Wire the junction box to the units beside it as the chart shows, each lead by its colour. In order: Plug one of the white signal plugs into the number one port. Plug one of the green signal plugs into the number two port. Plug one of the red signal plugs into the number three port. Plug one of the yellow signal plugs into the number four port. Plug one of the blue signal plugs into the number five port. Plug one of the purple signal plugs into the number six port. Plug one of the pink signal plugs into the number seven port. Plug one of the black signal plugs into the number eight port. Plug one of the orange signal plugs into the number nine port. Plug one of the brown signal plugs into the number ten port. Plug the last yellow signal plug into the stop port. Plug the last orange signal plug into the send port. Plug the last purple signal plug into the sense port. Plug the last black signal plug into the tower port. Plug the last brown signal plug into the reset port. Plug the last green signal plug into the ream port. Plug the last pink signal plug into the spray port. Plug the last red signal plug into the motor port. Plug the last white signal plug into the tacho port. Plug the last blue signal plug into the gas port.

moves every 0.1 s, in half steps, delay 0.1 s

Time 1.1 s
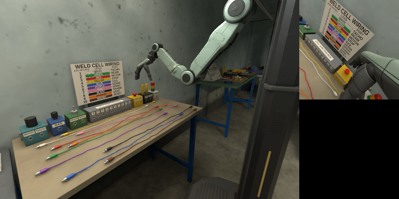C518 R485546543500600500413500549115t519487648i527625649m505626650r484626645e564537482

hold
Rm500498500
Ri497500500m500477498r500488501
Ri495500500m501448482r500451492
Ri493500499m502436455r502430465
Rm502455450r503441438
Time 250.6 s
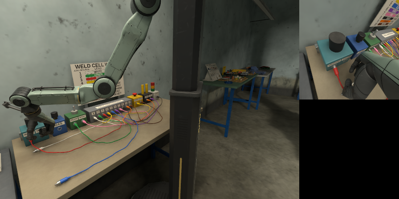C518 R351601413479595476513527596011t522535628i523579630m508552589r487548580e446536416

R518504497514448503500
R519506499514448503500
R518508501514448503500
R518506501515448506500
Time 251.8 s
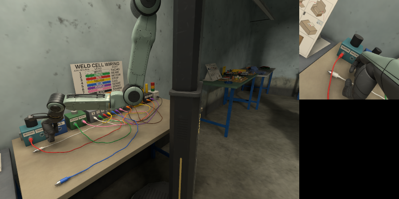C518 R363605415490599490428500569012t522535628i523579630m508552589r487548580e477547424

R498518499
R497534498
R492540493500504500500
R486538488500506500500
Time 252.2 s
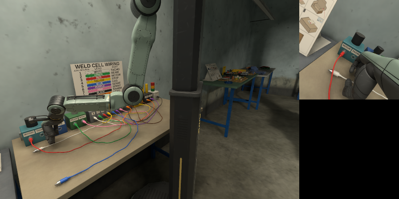C518 R362609414490599490428500569012t522535628i523579630m508552589r487548580e476547424

R480528479500508500500
R475514472500510500500
R475504472502510501500
R479500476
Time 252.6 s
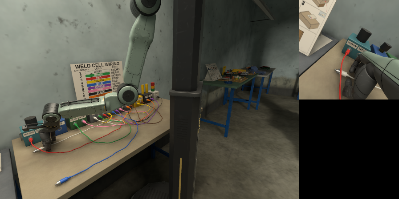C518 R358615410490599490433500574011t522535628i523579630m508552589r487548580e469545420

R489500487500502500500i500499501
Rt501499501
hold
hold
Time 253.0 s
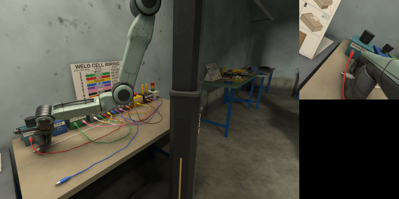C518 R355615407489599491435500576011t522535628i523578631m508552589r487548580e465544418

R500504500
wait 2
Rt500503500i501496500
Rt500505500i501495500
Ri501495500
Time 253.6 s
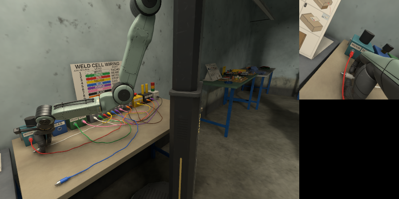C518 R355615407489599491435500576011t522535629i523577631m508552589r487548580e465544418

R502504501i500495500
Ri500495500
Rt500501500i500495500
Rt500500499i500497499
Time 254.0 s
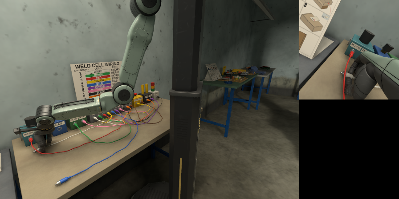C518 R355615407489599491435500576003t523539628i524571630m508552589r487548580e465544418

Rt501508496i502491495m500500497r500501497
Rt501515493i503485492m500500496r500500496
Rt502516493i503485492
R500502500m500500496r500500497
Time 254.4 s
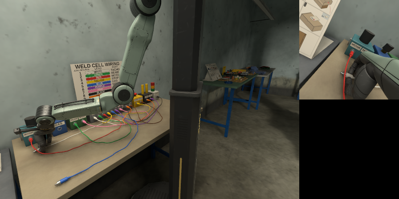C518 R355615407489599491435500576001t523540627i525568629m508552587r487549577e465544418

Rt502516493m500500496r500500497
Ri503485492m500500496r500500497
Rm500500496r500501497
Rm500500496r500501497
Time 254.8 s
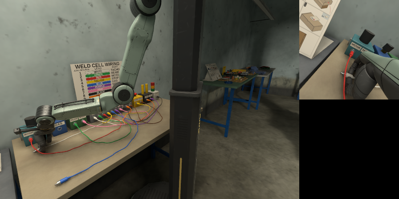C518 R355615407489599491435500576000t522541627i525568630m508552582r487549573e465544418

R506500506501500498500
R516494516506500494500m500501497r500501497
R525492528508500491500
R530492533509500489500
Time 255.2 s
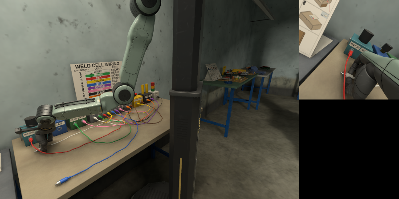C518 R357615409491599493435500576000t522541628i525568630m508553577r487550570e466544419

R525484526508500491500m500501499r500501499
R510462510
R501454503499512497500
R497464501495532497500
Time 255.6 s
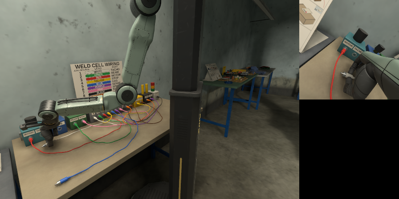C518 R362610414497600498435500576001t522541628i525568630m508554576r486551568e469545420

R497476498493546496500
R497484498491552495500
R497486498491554495500
R498488499490554497500
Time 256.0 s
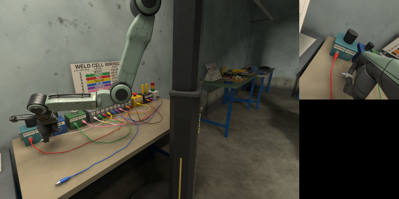C518 R362604414498600493461506592001t522541628i525568630m508554576r486551568e461542418

R497488501491554500500
R495490501491554500500
R493492501491554500500
R490496501491552500500
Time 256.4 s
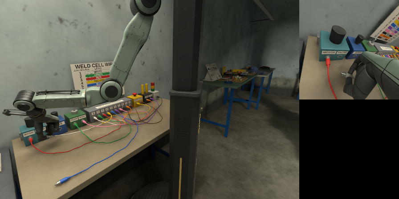C518 R361602413494599487501513599001t522541628i525568630m508554576r486551568e451538415

R489500503490552501500
R491502504491552504500
R493504505493552505500
R491506504493552505500
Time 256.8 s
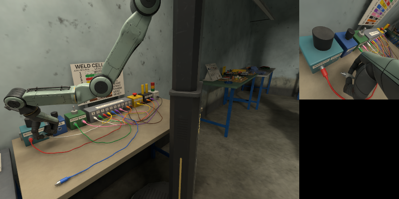C518 R359601414486598484540520589001t522541628i525568630m508554576r486551568e441532415

R491506504492552507500
R490508506493554508500
R487514511495542504500
R478522518496522502500
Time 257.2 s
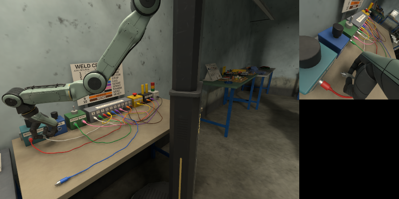C518 R356603415475596487571528565001t522541628i525568630m508554576r486551568e435528416

R480520519
R490510510
hold
hold
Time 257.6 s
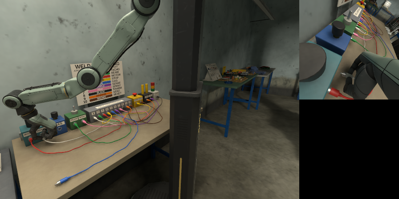C518 R352607418473595488577529557001t522541628i525568630m508554576r486551568e429524417

hold
R496498507497508501500
R489498515495512501500
R485498514495508501500
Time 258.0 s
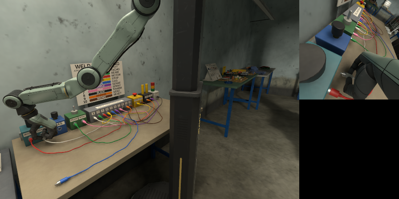C518 R352607418472595488578530555001t522541628i525568630m508554576r486551568e429523418

R487500511
R489498512
R491500511
R491498508
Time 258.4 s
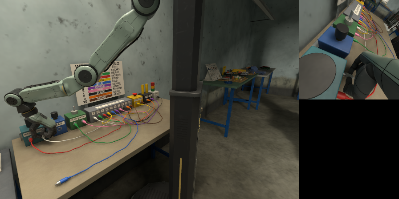C518 R349607421471595487580532552001t522541628i525568630m508554576r486551568e426521420

R490498510
R486498513
R485498514
R483498513
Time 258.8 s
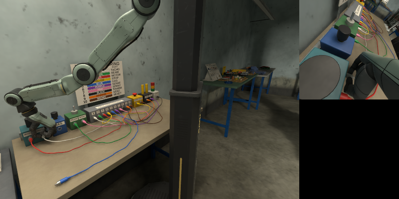C518 R348607423471595487580531552001t521541628i525568630m508554576r486551568e424519420

R482498515
hold
hold
hold
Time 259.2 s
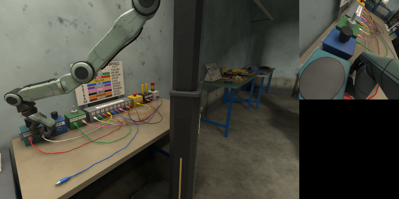C518 R347607424471595487580531552000t519542627i525568630m508554576r486551568e422517420

R495498504
R499498497
R503498495
R503498495
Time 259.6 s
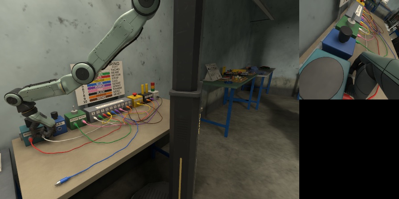C518 R347607423471595487580532551001t520542628i525568630m508554576r486551568e423519420

R505498496
hold
hold
R502500497t503512495i502488494
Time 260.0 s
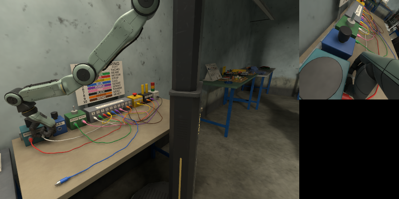C518 R347606423471595487580532551001t521541628i525568630m508554576r486551568e424519420

R500500500t501504498i501496498
R500500500t500499500i501500500
R500500500i500501500
hold
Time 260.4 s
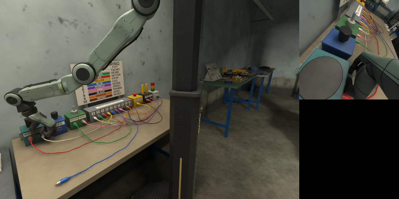C518 R347606423471595487580532552003t521540628i525569631m508554576r486551568e424519420

R500496500t500499499i499500499
R507478495t500497499i500502499
R521460484501498498500t500493501i499508499m500499504r500499503
R536458454504484498500t501494501i499509499m500498508r500499506
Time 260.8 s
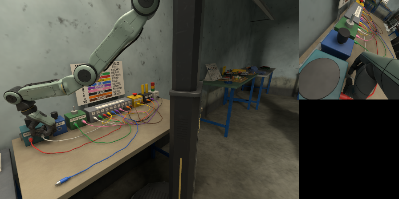C518 R348603422471595487580532552006t521538627i524572630m508554576r486551568e425520420

R546468423505470496500t501498501i499506500m500498509r500499506
R550482416507458495500m500499508r500499507
R547490421509450496500m500500506r500499506
R549496426509448496500i500499500r500499504
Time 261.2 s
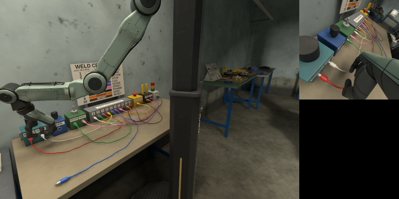C518 R359597407477596485564527572012t522534629i523579630m508552586r487549576e436529414

R551496430509446496500r500499502
R555498432511446497500
R555498432510448499500m500500501
R556500433510448499500
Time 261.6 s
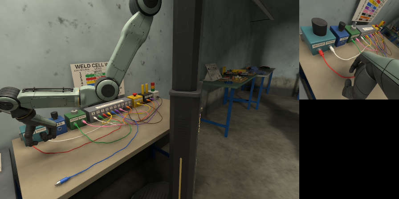C518 R371596391486598485530519593012t522534629i523578630m508552589r487548579e449536408

R559500437511448501500
R563500442510448503500
R566500445508448502500
R567502446508448502500
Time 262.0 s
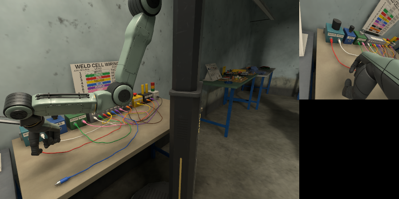C518 R385596378490599488491511599012t522534629i523578630m508552590r487548579e464541406

R568504449509448505500
R572506454508448507500
R578508457506450506500
R586516462503458506500
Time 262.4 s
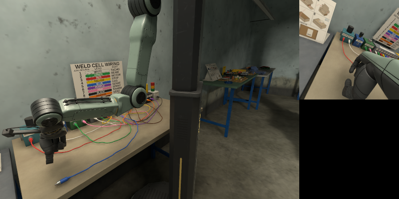C518 R400597367490599491452503588012t522534629i523578630m508552590r487548579e479546411

R590524466501466505500
R570532478501482503500
R543534490500494500500
R518524497
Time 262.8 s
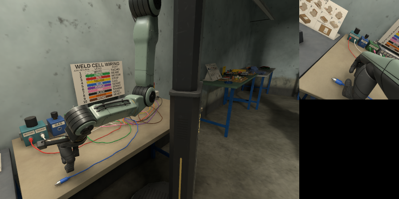C518 R417602361488599491435499576012t522534629i523578630m508552590r487548579e490549419

hold
hold
hold
R490508490498498499500
